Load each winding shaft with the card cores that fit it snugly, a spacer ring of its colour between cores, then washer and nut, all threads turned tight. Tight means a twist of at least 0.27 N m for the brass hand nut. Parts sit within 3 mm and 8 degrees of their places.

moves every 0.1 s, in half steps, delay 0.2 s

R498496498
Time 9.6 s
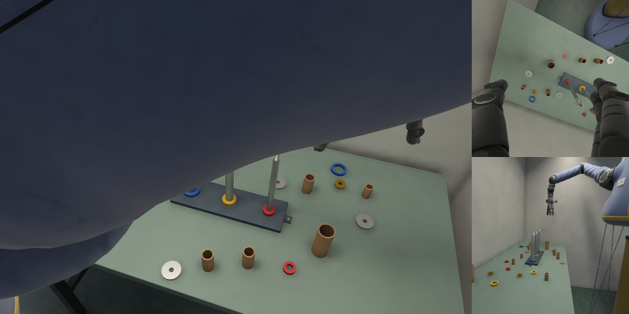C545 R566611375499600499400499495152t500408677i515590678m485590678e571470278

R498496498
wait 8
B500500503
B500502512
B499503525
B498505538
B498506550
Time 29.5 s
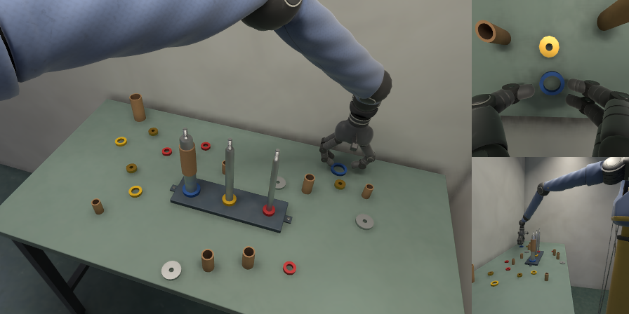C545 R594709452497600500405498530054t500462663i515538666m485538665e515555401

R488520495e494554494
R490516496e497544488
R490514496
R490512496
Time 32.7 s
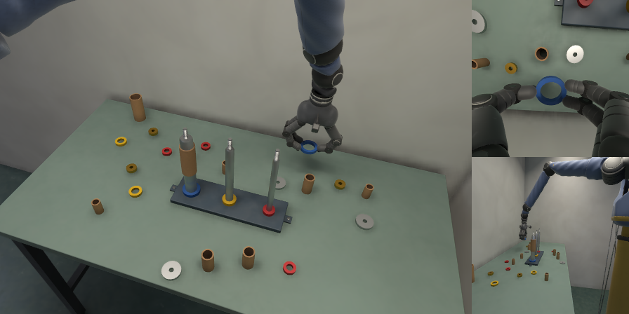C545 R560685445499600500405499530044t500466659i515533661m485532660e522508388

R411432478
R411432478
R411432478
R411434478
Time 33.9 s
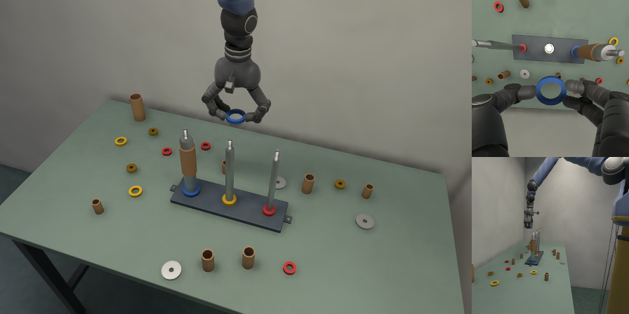C545 R503647432500600500405500530044t500466659i515533661m485532660e515468370

R393502475
R401508476
R421510479
R449506486
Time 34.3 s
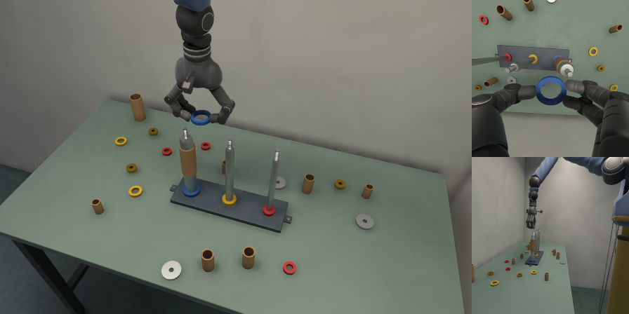C545 R481646427500600500405500530044t500466659i515533661m485532660e514468371

R476502491
hold
hold
hold
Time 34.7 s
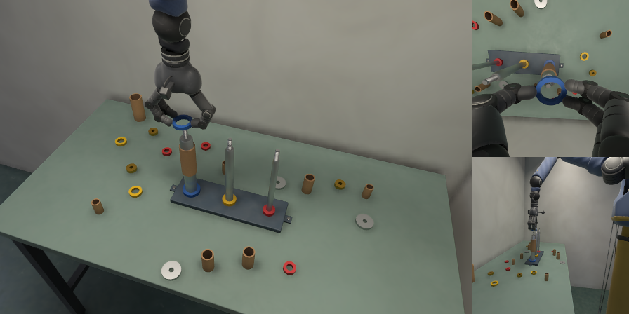C545 R472647425499600499405500531044t500466659i515533661m485532660e514471375

R504514496502500504500
R506532496
R506542496
R504540498
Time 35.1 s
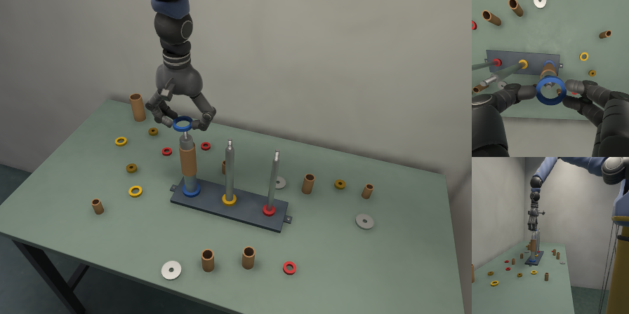C545 R472649425498600500405498531044t500466659i515533661m485532660e514472375

R500532498
R498522496
R498520494
R500524496
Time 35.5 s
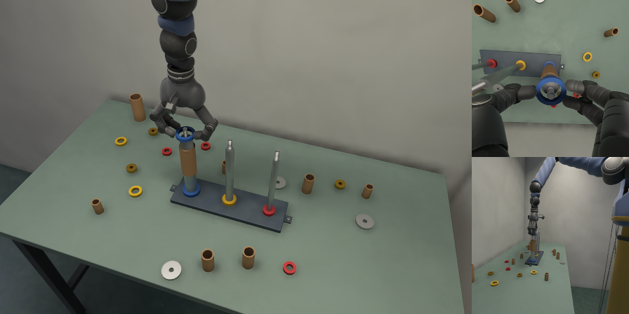C545 R473658425497600500405498530044t500466659i515533661m485532660e515478379

R502530498
R500534498
R498522498i500496499
R498506498
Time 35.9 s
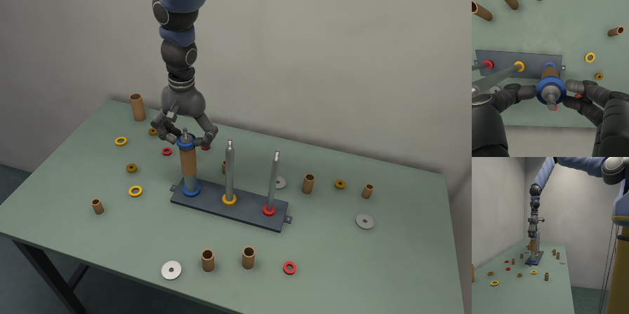C545 R473664425498600500405498530044t500466659i515533661m485532660e516483382

hold
hold
hold
R500496498t500505498i500497499m500496498
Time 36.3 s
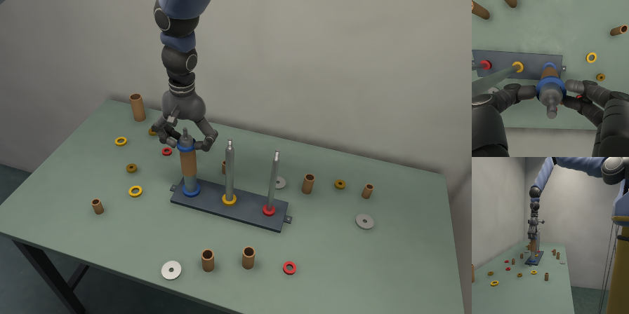C545 R473666425498600500405498530044t500466659i515533661m485532660e516485383

Rt500502500i500499500m500499500
R500494498t500499500i500501500m500501500
Rt500498500i500502500m500502500
Rt500497500i500503501m500503501
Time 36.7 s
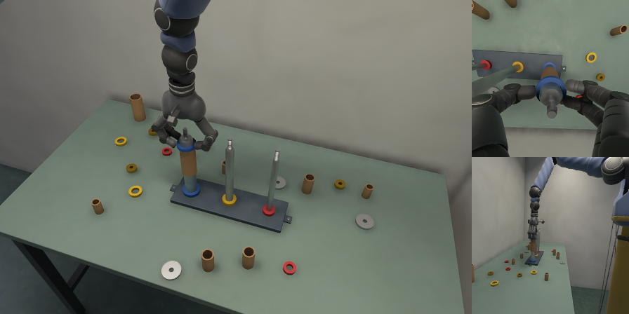C545 R473666425498600500405498530045t500465659i515533661m485533660e516485383

R500492496
R500474498t500498501
R500450498t500500501
R500420498
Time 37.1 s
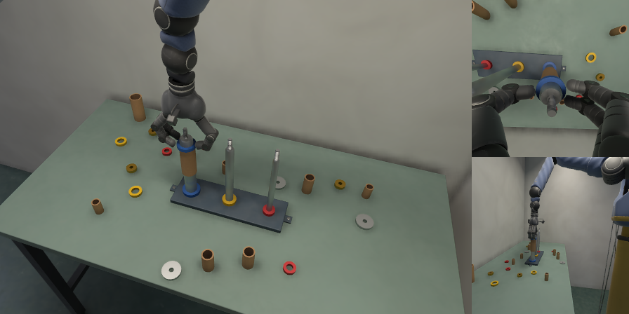C545 R473665425498600500405498530051t500463659i515536662m485535661e516485383

R494406502i500499500
R479426527t500501500
R460462558
R449500580
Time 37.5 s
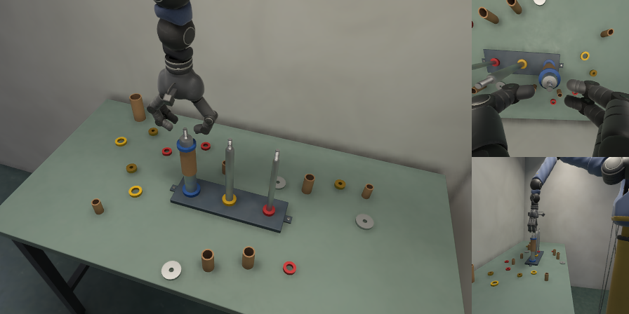C545 R472649426498600501405498530051t500463660i515536662m485536661e515474376

R446524588
R442534589
R442534585
R442530583502500498500
